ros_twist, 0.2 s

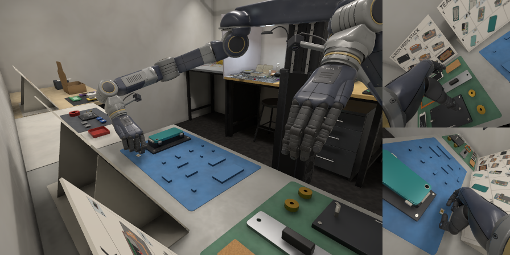R 558 -239 15, 0 0 -100, -11 99 0, 12, tips 17 28 107, 17 66 108, 6 43 74, -10 40 66, -22 39 60. L 430 268 193, 0 0 -100, -100 0 0, 96, tips 15 12 123, 21 -106 124, 4 -106 125, -13 -107 122, -28 -104 102. Base. Camera 836 436 386, -57 -73 -38, -77 63 -5

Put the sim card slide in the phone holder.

right_twist: {linear: {x: -0.002, y: 0.000, z: -0.051}, angular: {x: 0.00, y: 0.00, z: -0.02}}
right_gripper: {position: 0.012}
right_thumb: {thumb_x: 0.000, thumb_y: 0.000, thumb_z: 0.000}
right_index: {index_x: 0.000, index_y: 0.000, index_z: 0.000}
right_middle: {middle_x: 0.000, middle_y: 0.000, middle_z: 0.000}
right_ring: {ring_x: 0.000, ring_y: 0.000, ring_z: 0.000}
right_little: {little_x: 0.000, little_y: 0.000, little_z: 0.000}
left_twist: {linear: {x: 0.000, y: 0.000, z: 0.000}, angular: {x: 0.00, y: 0.00, z: 0.00}}
left_gripper: {position: 0.096}
left_thumb: {thumb_x: 0.000, thumb_y: 0.000, thumb_z: 0.000}
left_index: {index_x: 0.000, index_y: 0.000, index_z: 0.000}
left_middle: {middle_x: 0.000, middle_y: 0.000, middle_z: 0.000}
left_ring: {ring_x: 0.000, ring_y: 0.000, ring_z: 0.000}
left_little: {little_x: 0.000, little_y: 0.000, little_z: 0.000}
cmd_vel: {linear: {x: 0.000, y: 0.000}, angular: {z: 0.00}}
